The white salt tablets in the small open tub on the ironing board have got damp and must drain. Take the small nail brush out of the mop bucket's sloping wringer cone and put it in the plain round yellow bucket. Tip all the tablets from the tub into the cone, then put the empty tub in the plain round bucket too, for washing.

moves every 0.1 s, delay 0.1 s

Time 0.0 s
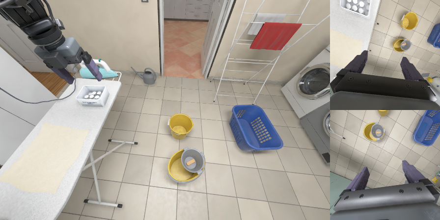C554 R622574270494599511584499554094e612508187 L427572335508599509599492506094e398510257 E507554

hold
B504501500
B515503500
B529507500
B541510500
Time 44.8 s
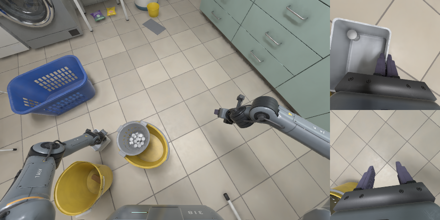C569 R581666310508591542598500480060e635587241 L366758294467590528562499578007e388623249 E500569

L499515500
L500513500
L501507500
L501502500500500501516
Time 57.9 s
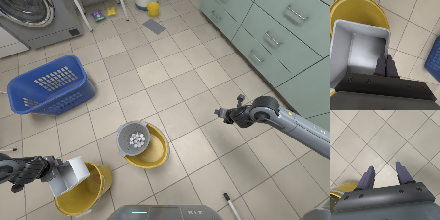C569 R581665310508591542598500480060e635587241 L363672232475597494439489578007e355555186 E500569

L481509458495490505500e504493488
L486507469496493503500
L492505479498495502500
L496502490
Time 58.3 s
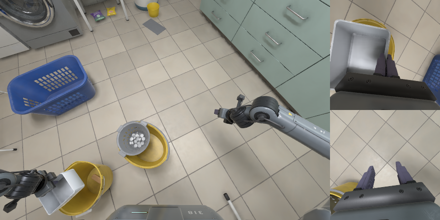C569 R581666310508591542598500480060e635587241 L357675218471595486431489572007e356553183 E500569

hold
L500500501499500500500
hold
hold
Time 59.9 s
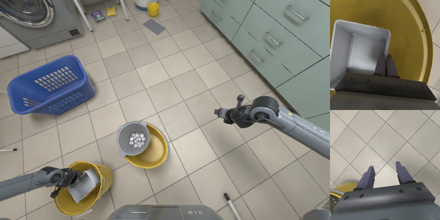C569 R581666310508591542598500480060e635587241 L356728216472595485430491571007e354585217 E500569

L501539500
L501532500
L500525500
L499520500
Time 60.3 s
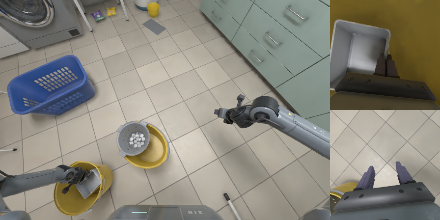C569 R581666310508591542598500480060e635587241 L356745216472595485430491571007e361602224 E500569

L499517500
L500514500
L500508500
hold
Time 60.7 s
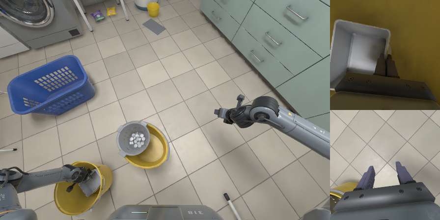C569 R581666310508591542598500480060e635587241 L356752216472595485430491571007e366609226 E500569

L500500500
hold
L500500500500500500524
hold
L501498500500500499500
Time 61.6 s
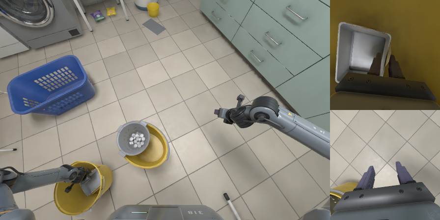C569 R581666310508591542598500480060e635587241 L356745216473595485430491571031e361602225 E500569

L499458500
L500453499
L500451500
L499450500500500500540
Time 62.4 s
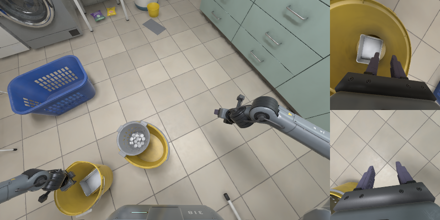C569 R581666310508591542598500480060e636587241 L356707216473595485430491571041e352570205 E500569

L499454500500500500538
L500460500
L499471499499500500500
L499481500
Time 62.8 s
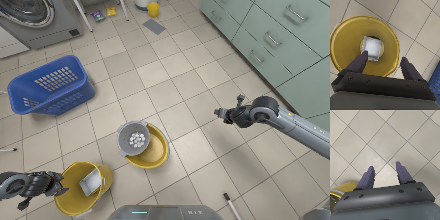C569 R581666310508591542598500480060e635587241 L356687216473595486430491571094e354557189 E500569

L500491501
L500497500
hold
hold
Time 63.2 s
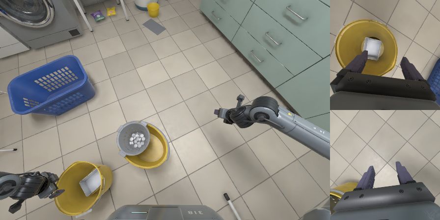C569 R581666310508591542598500480060e635587241 L356681216473595485430491571094e355554186 E500569

hold
hold
hold
hold
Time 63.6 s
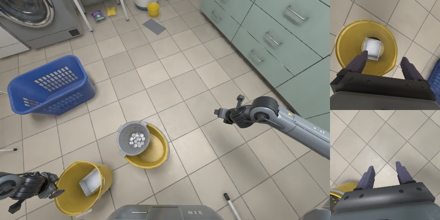C569 R581666310508591542598500480060e635587241 L356681215473595485430491571094e355554186 E500569

hold
hold
hold
hold
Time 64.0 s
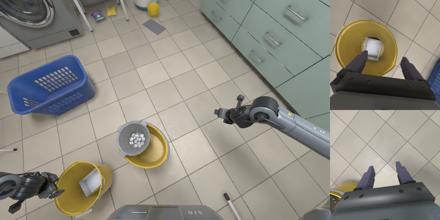C569 R581666310508591542598500480060e635587241 L356682215473595485430491571094e355554186 E500569

done
